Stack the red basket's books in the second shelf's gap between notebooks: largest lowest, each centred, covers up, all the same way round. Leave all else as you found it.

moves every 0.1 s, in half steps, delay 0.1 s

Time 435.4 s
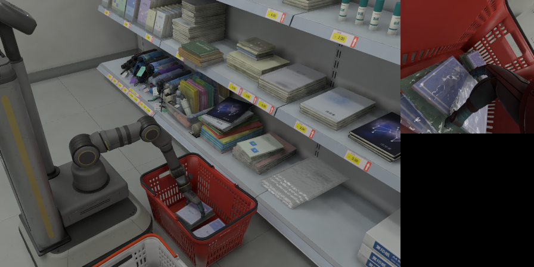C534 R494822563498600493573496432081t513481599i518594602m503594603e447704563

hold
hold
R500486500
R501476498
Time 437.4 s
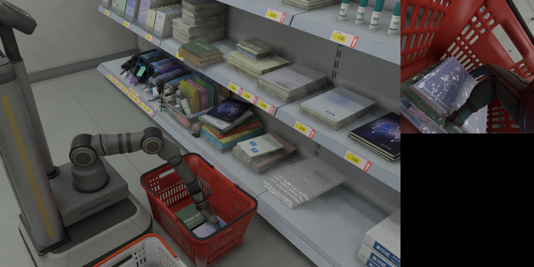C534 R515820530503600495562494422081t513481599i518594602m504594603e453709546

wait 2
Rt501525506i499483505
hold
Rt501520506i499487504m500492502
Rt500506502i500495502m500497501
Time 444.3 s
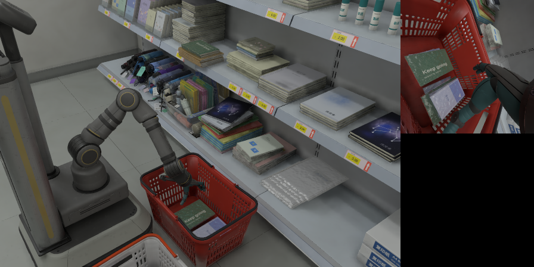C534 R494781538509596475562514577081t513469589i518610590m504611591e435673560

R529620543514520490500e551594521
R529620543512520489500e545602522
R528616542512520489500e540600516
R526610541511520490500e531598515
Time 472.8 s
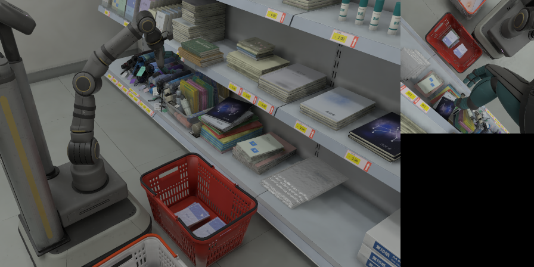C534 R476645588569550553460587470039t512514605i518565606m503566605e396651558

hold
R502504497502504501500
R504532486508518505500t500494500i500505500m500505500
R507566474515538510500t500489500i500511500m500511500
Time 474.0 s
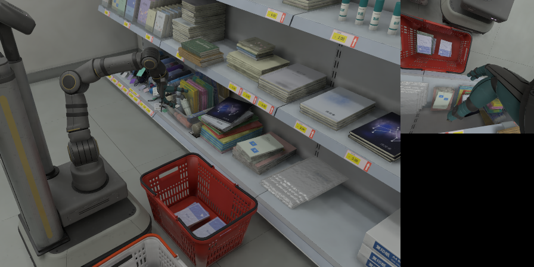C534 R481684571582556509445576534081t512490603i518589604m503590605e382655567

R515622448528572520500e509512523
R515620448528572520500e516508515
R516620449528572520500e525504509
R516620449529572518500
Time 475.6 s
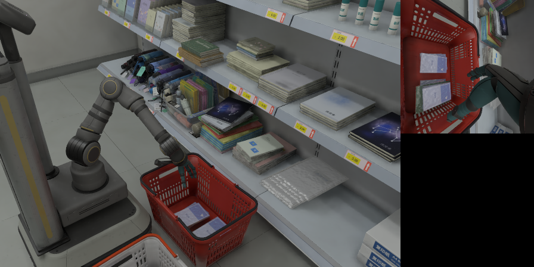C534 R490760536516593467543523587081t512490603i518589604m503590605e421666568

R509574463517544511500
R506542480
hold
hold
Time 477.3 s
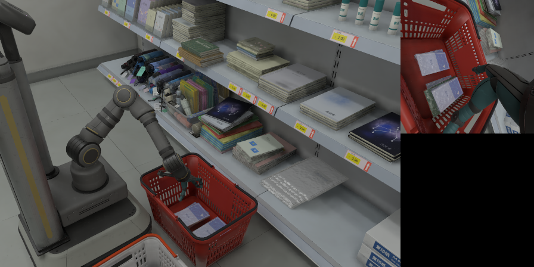C534 R490768533508595471555520581081t512469589i517610592m503611591e429671566

Ri500503496
R501502498500502500500i500502496
R506508499500510500500
R511520498500524500500e508500491
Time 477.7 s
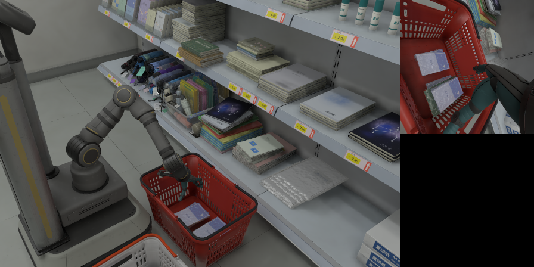C534 R491768533507595471556520580081t512469589i517611590m503611591e429671566

R520534499502540501500i500499500e513498480
R527544498503558499500e516492468
R535548501504572498500e520492458
R540548504505586496500e520490451
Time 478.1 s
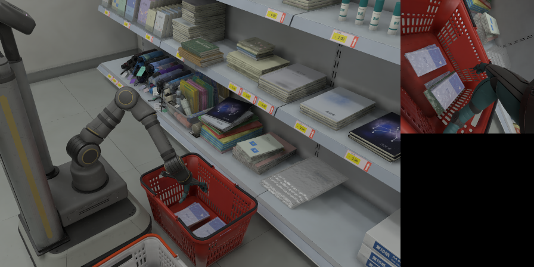C534 R494775532499596471576519562081t512469589i517610590m503611591e431671563

R542540505507598493500e520488444
R541528507508608491500e516488441
R536512507509616487500e513486439
R531494508508618484500e508486439
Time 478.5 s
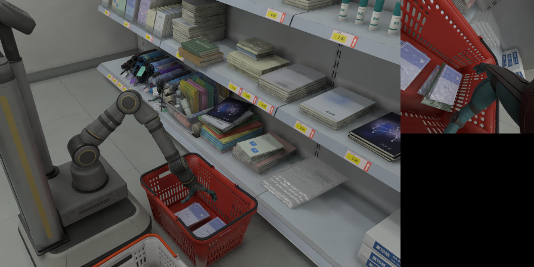C534 R501781534488597480599514505081t512469589i517610590m503611591e435669554

R526476507507616481500e505484441
R515462507507610481500e501484446
R507452507507602481500e497486453
R500448504504590483500e494486458
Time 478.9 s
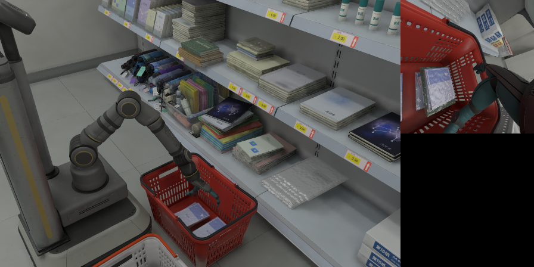C534 R503776535489599491588506454081t512469589i517610590m503611591e435667545

R495448504503574485500e494488465
R492454502500558488500e494490472
R493466500500540493500e496494481
hold
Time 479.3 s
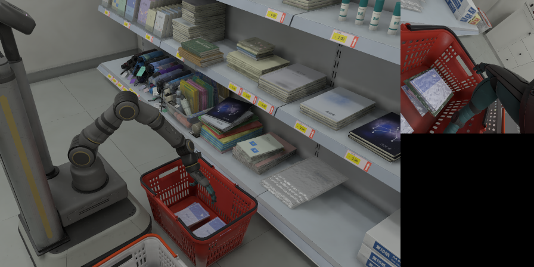C534 R502768536494600495565500424081t512469589i517610590m503611591e434665540

hold
R500498500500504500500
hold
hold
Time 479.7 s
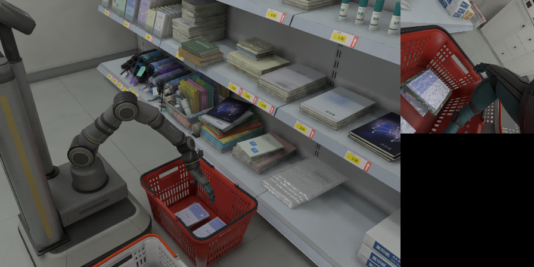C534 R502768536494600496563500422081t512469589i517610590m503611591e434665539

R507520497t500501501i500498502m500498501
R513542494498500499500m500499500
R523570491t500506504i500495503m500497501
R528592490t500502501i500497501m500500501
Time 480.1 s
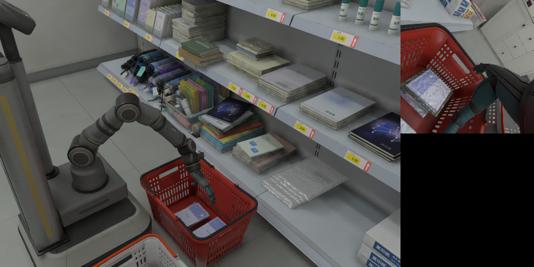C534 R504773535495600495563500422081t512471590i517607592m503609591e437668540

R536614485498498496500t500505504i500495503m500498502
R540626485498498496500t500499500i501502499m500499501e562602511
R540628483t500501502i500499501
R537620483498500496500t500498499i500502499
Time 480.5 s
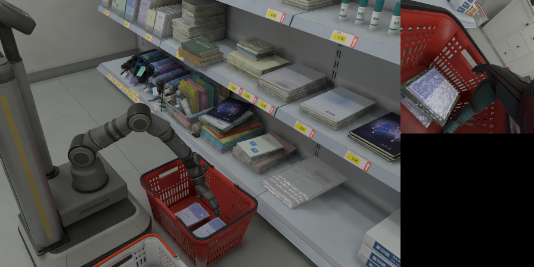C534 R510791533495600494563498422081t512473593i518606593m503608593e447683542

R530602486
R525582490i500502499
R516554494
R509528497
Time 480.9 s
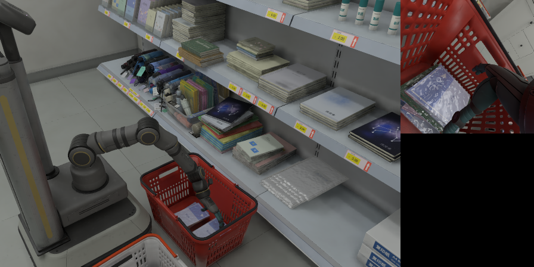C534 R515806531497600493563497422081t513472592i518607593m503608593e451697543

hold
hold
hold
R500518500t500502502i500498502m500498502
R500538500i500497502m500500501
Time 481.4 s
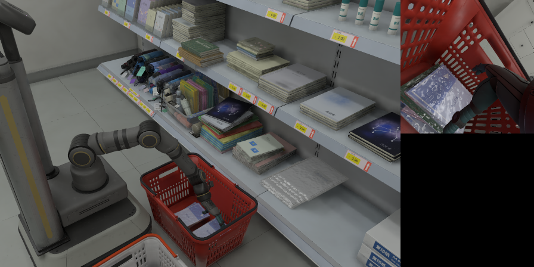C534 R515807531497600493563497422081t513472592i518607593m503608593e452698543

R499554502t500508505i500493504m500497501
R501556503t500501500i500498501m500499500
R502548501t500505502i500496502m500497501
R500540500t500497498i500503498m500500501
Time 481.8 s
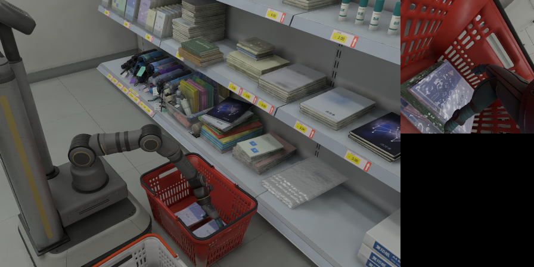C534 R515815531497600493563497422081t513476595i518602596m503606594e453706544

R500532500t501500500i500499500
R500528500t500504503i500496502m500499501
R500520500t500498499i500502499m500500501
hold
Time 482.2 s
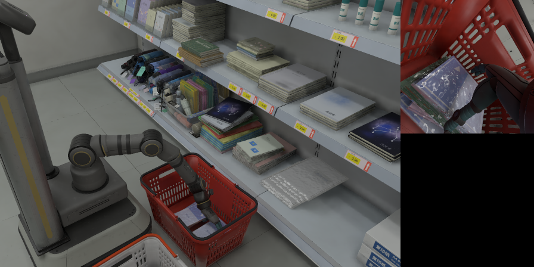C534 R515821531497600493563497422081t513478596i517601596m503605596e453711544

hold
R500500500t500501501i500498502m500497502
Rt500507505i500491506m500491506
Rt500511507i500488508m500487508
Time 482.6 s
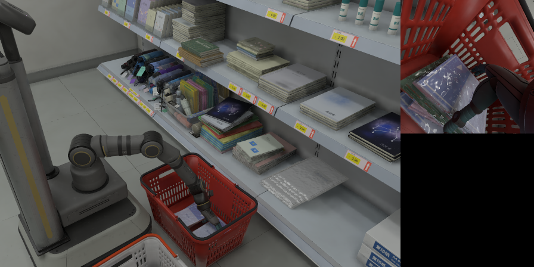C534 R515821531497600493563497422081t513475595i518603596m503604597e453711544

Rt500510506i500487508m500487507
Rt500504502i500498500m500496501
Rt500504501i500494502m500498499
Rt501513504i500489503m500495499
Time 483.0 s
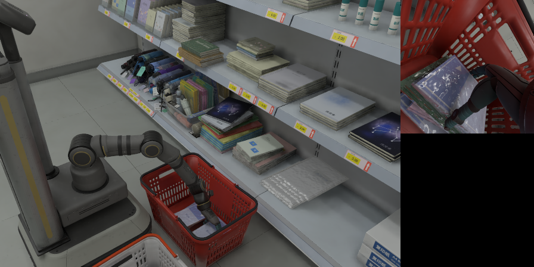C534 R515821531497600493563496422081t513480599i518597600m503596602e453711545

R500500500500500500500t501520506i500484505m500492501
R500500500
Rt500523506i500481506m500489503
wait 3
R499490502
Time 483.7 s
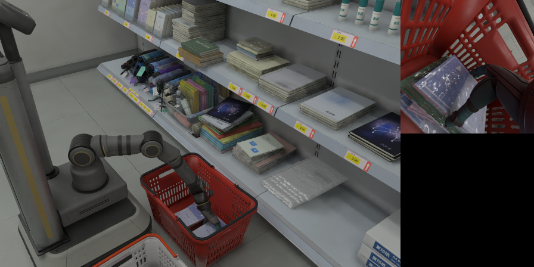C534 R515821531498600493563496422081t513482599i518595601m503595602e453711545

R498478503e501478491
R494468510
R484464521
R469470542
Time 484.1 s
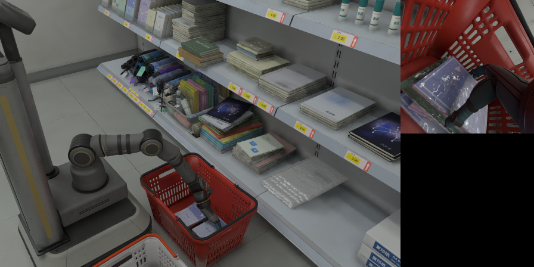C534 R514817533497600493563496422081t513482599i518594601m503594603e453707544

R454482563
R445490579
R439496584
R437496588
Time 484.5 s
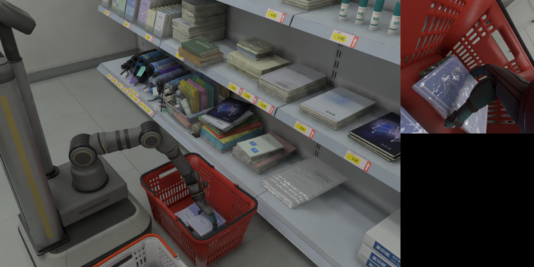C534 R506815543498600493563496422081t513482599i518594601m503594603e451702551

R437498588500502500500e482484546
R437498588t500524506i499483505e484490544
R439500584e483494541
R444508576e484502540
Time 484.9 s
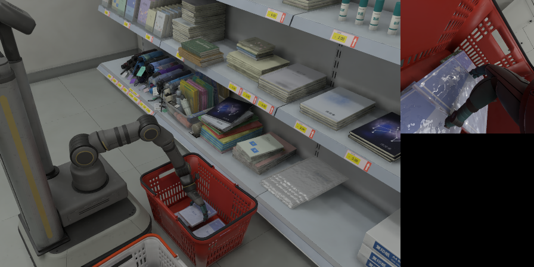C534 R495815558498600493562496422081t513482599i518595601m503595603e448700559

R454520561e486514536
R470534540e494534527
R484548521e499546516
R495554508e502556511
